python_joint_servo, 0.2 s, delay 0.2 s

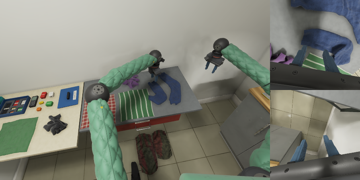R joints 83 68 -66 92 87 -107 93, 771 -577 911, 0 0 -100, 94 35 0, 47. L joints 107 4 -109 69 -67 80 -20, 880 -169 862, 0 0 -100, -99 -17 0, 45. Torso joints 449. Base. Camera 145 148 1645, 64 -13 -75, -28 -96 -7
right.servo_j([1.442, 1.181, -1.151, 1.611, 1.525, -1.861, 1.629])
right.gripper.move(0.047)
left.servo_j([1.876, 0.073, -1.909, 1.201, -1.170, 1.392, -0.356])
left.gripper.move(0.045)
torso.move(0.449)
base.move(0.000, 0.000, 0.000)

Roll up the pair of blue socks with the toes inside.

left.servo_j([1.870, 0.073, -1.911, 1.201, -1.175, 1.387, -0.356])
